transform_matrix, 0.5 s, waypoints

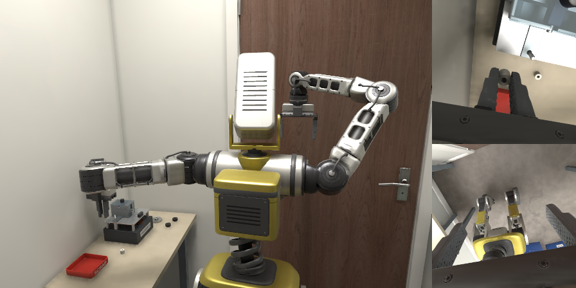R 322 -114 465, 0 0 -100, 0 -100 0, 110. L 128 648 142, 0 0 -100, 5 -100 0, 16. Base. Camera -868 -159 707, 93 29 -23, 29 -96 -2
right matrix: 1.000 -0.001 -0.001 0.322 -0.001 -1.000 0.002 -0.114 -0.001 -0.002 -1.000 0.465; gripper: 0.110
left matrix: 0.999 0.054 0.002 0.128 0.054 -0.999 -0.001 0.648 0.002 0.001 -1.000 0.142; gripper: 0.016
base: 0.000 0.000 0.000

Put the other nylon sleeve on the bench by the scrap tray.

right matrix: 1.000 -0.001 -0.001 0.322 -0.001 -1.000 0.002 -0.113 -0.001 -0.002 -1.000 0.465
left matrix: 0.998 0.055 0.002 0.083 0.055 -0.998 0.001 0.654 0.002 -0.001 -1.000 0.042; gripper: 0.000
